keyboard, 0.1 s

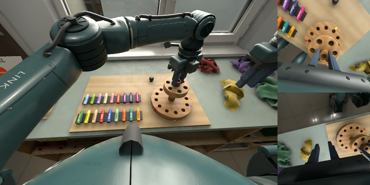R 352 235 246, 0 100 0, -100 0 -5, 29. L 165 303 327, 1 100 -1, 88 0 48, 27. Base. Head -3 49. Camera 466, 0 75 66, 100 0 0

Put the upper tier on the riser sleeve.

L> f3 x9
